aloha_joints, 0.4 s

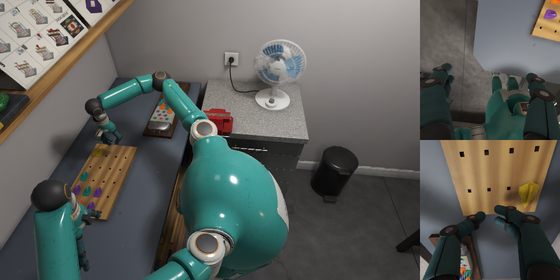R joints 120 85 -92 96 102 -89 45, 516 -361 102, -1 -10 -99, 99 -16 1, 14, tips 0 -16 146, 12 15 146, -12 15 146. L joints 124 72 -54 108 -59 115 -16, 400 189 282, 0 0 -100, 0 -100 0, 126, tips 0 75 145, 12 -74 147, -12 -74 147. Torso joints 411. Base. Camera 53 495 1002, 0 -69 -73, -100 2 -2
[2.156, 1.261, -0.938, 1.880, -1.035, 2.004, -0.284, 1.00, 0.000, 0.075, 0.145, 0.012, -0.074, 0.147, -0.012, -0.074, 0.147, 2.089, 1.477, -1.606, 1.678, 1.777, -1.559, 0.780, 0.11, 0.000, -0.016, 0.146, 0.012, 0.015, 0.146, -0.012, 0.015, 0.146, 0.411, 0.000, 0.000, 0.000]

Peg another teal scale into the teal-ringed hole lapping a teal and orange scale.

[2.151, 1.262, -0.939, 1.881, -1.036, 2.001, -0.285, 1.00, 0.000, 0.075, 0.145, 0.012, -0.074, 0.147, -0.012, -0.074, 0.147, 2.100, 1.165, -1.601, 1.393, 1.787, -1.569, 0.811, 0.11, 0.000, -0.016, 0.145, 0.012, 0.015, 0.146, -0.012, 0.015, 0.146, 0.412, 0.000, 0.000, 0.000]
